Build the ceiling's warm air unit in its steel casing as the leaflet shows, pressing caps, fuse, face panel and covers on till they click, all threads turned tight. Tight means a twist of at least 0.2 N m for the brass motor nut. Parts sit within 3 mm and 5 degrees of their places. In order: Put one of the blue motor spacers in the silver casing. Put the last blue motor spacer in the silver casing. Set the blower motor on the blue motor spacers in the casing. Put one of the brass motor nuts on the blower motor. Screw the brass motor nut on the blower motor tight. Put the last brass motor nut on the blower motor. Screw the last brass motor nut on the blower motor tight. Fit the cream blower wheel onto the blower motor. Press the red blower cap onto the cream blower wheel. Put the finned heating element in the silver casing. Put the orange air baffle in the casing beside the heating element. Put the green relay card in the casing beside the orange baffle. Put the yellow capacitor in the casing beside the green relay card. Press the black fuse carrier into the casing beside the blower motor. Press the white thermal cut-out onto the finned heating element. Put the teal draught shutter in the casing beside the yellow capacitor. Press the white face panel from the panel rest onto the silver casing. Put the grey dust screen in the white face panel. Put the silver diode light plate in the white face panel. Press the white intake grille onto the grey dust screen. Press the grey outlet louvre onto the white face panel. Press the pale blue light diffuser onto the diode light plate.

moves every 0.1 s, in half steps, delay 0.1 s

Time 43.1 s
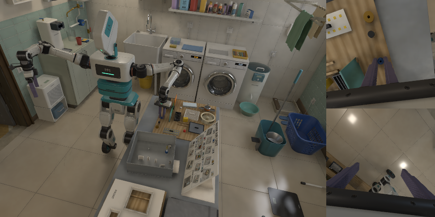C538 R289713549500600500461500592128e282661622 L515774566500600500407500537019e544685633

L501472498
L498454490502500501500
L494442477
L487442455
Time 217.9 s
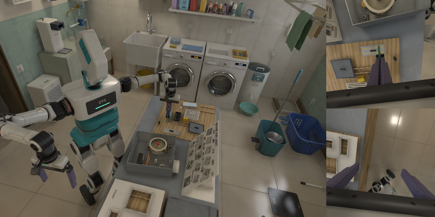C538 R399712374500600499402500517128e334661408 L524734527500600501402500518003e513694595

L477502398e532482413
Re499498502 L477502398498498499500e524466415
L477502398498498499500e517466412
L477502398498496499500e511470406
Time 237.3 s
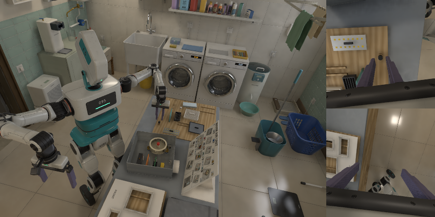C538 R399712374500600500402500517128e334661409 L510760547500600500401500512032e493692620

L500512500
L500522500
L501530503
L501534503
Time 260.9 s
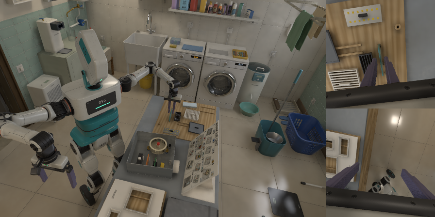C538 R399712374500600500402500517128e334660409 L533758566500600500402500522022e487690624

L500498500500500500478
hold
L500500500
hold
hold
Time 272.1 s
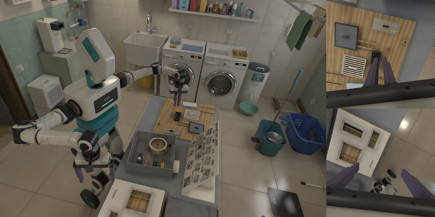C538 R440716379500600500400500496128e368660397 L541733556500600500401500487013e498687614

R552556482498570499468e547520493
R548552482499578497500e544522494
R544546485499582497500
R541544486498582499500
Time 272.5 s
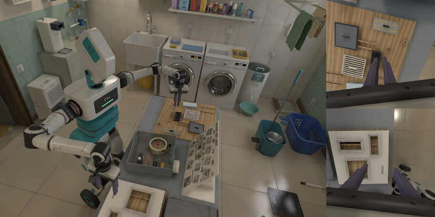C538 R451728376499600500410499544079e379664396 L541733557500600500401500487013e498687614

R540544485498580499500e539522498
R540544485501580498500
R541546486501580498500
R543550486498580499500
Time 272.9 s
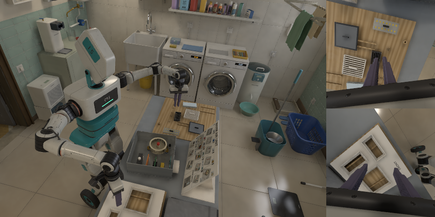C538 R460737372500600501453499588079e389668396 L541733556500600500401500487013e498687614

R550560483498578499500
R555568481498572499500
R550570483498550499500
R539564486498528499500
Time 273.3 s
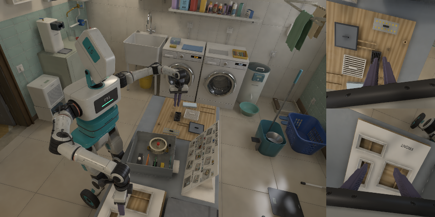C538 R472752368499600501514500599079e405677399 L541733556500600500401500487013e498687614

R525552491
R511538497
R501518498
R498504499
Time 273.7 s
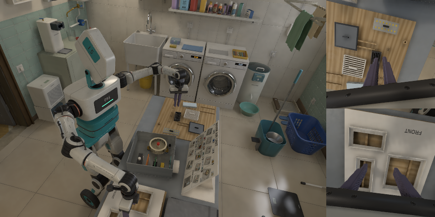C538 R476762367500600500522500597079e410682400 L541733556500600500401500487013e498687614

hold
R501500498
hold
hold
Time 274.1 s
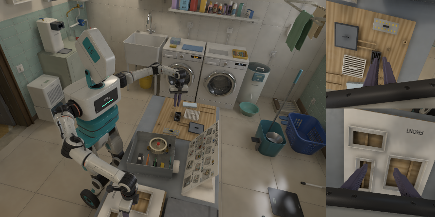C538 R476763367500600500522500598079e410682400 L541733556500600500401500487013e498687614

R500510500
R500522500
R503532499
R503534499
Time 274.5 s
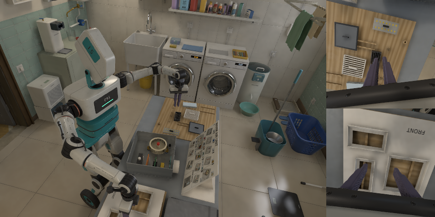C538 R476766367500600500522500598079e411685400 L541733556500600500401500487013e498687614

R500528500
R500520500
R500516500
hold
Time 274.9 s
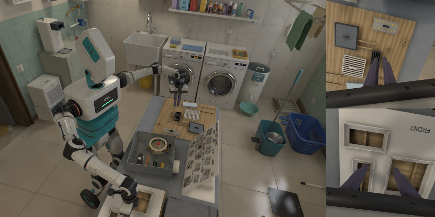C538 R476769367500600499522501598079e411686401 L541733557500600500401500487013e498687614

hold
hold
R500506500504500500494
R500498500
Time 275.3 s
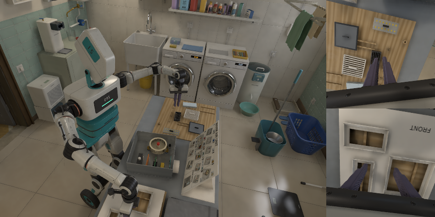C538 R476770367499600498522502597079e411686401 L541733557500600500401500487013e498687614

R504494497505500498500
R506492497505498496500
hold
hold
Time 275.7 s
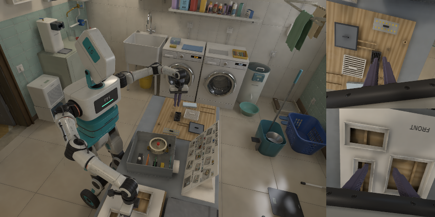C538 R477769366500600502522498598073e412687401 L541733556500600500401500487013e498687614

hold
R500500500
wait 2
R500512500499502502500
R500520500
R500516500497500501500
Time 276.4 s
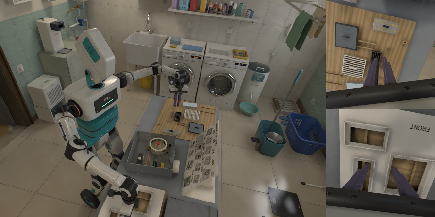C538 R477770366500600501522499597073e413688401 L541733556500600500401500487013e498687614

hold
hold
hold
R500500500500500500460
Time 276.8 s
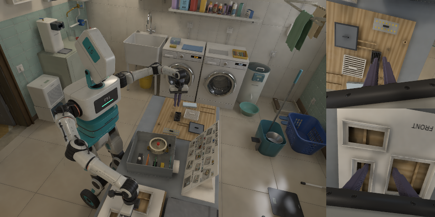C538 R477771366500600500522500598073e413688401 L541733556500600500401500487013e498687614

R500500500500500500460
R500500500500500500460
hold
R500500500500500500490
R500500500500500500490
R500500500500500500490
hold
R502498501
R502482501
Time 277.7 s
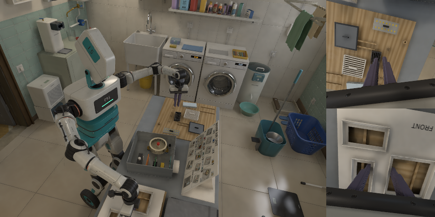C538 R477771366500600500522500597061e413688401 L541733556500600500401500487013e498687614

R502460501
R500434500e499464502
R501420507e498456504
R507420522
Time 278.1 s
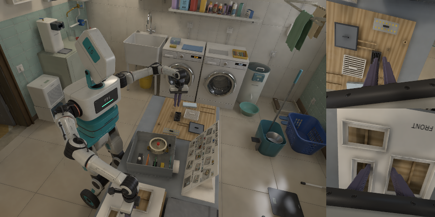C538 R477762366500600500522500597061e412681402 L541733556500600500401500487013e498687614

R511430540
R517446563
R523458582502498501500
R527472595502496501500
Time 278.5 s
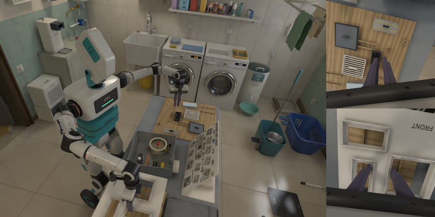C538 R480748377500600499522501597061e410672403 L541733556500600500401500487013e498687614

R528482602503496499500
R529490605503496499500e513474518
R529492605502494501500
R529494605502494501500
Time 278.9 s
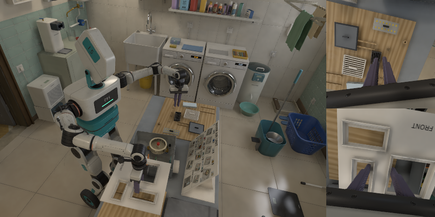C538 R487745399500600500520500598061e413667407 L541733556500600500401500487013e498687614

R530496606502494501500
R530496606
R530494606503496499500
R529494605503494499500
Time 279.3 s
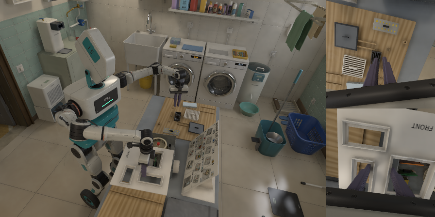C538 R493745422499600500516500599061e421665414 L541733556500600500401500487013e498687614

R529496605e540488548
R528498602500496500500
R530498599500496500500
R524504587
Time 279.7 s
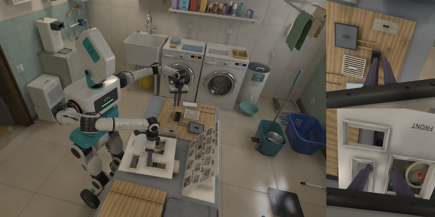C538 R499744442500600500514500599061e428663422 L541733556500600500401500487013e498687614

R518510570
R512518542
R504522518
R501516503
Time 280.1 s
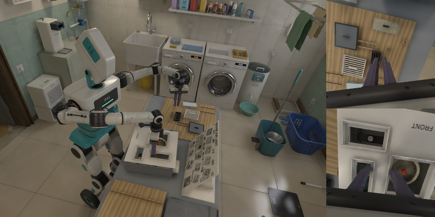C538 R503747458500600500513500599061e435665431 L541733556500600500401500487013e498687614

hold
hold
hold
hold
R497502501
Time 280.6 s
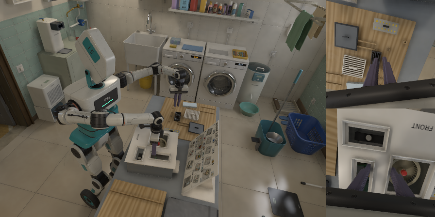C538 R503749458500600500512500599061e435666431 L541733556500600500401500487013e498687614

R497506501
R495508502
R497508501
R499508502
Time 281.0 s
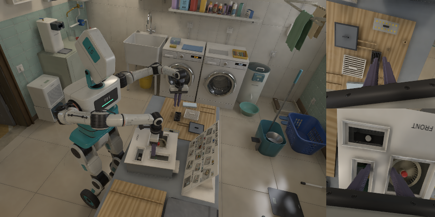C538 R503751458500600500512500599061e435667430 L541733556500600500401500487013e498687614

R499508502
R500508500
R500508500
R499510502
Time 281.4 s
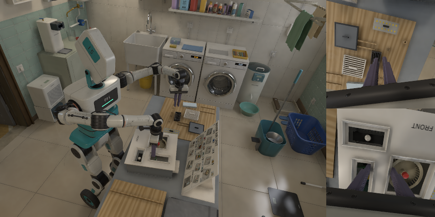C538 R503754458500600500512500599061e436667430 L541733556500600500401500487013e498687614

R499512502
R499516502
R497522501
R498526499
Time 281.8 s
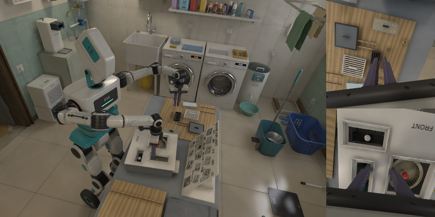C538 R503754458500600500513500599061e436668430 L541733556500600500401501487013e498687614

R500498500
hold
hold
hold
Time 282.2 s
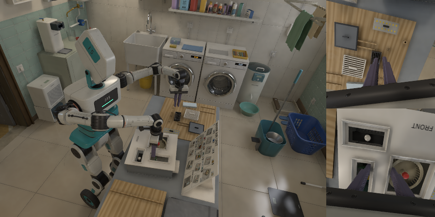C538 R503754458500600500512500599061e436668430 L541733556500600500401500487013e498687614

hold
hold
R497500501500500500510
hold
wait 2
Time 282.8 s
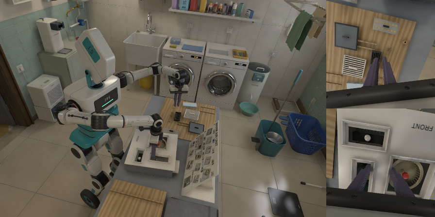C538 R503754458500600500513500599064e436668430 L541733556500600500401500487013e498687614

hold
R501500498
R501494498
R500478500
R496460495
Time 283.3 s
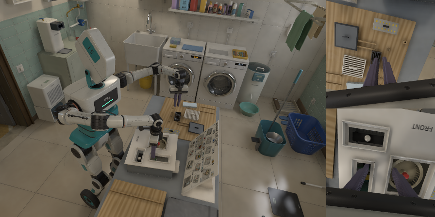C538 R503753458500600500512500599071e436668430 L541733556500600500401500487013e498687614

R485450481
R468452463500498500500
R449460442
R437470426
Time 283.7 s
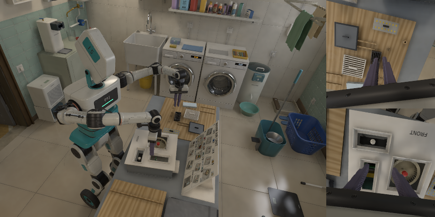C538 R499744454500600500512500599071e431662426 L541733557500600500401500487013e498687614

R431480416
R429488416e422486441
R429490416e421490448
R429490416e419498451
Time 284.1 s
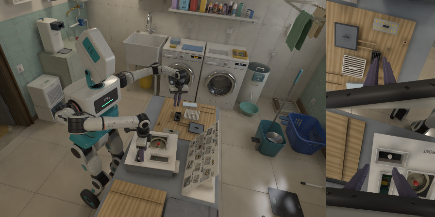C538 R485739437501600500512500599071e414658412 L541733556500600500401500487013e498687614

R427492415e419504456
R429492416e421508461
R429492416e420510467
R429492416
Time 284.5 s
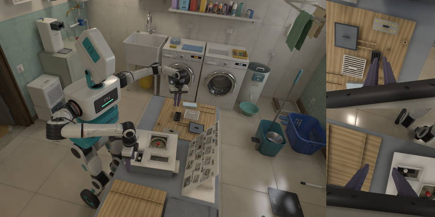C538 R467736416501600500512500599071e391659400 L541733556500600500401500487013e498687614

R429492416
R431492416e424532476
R429492416e430538479
R432492419
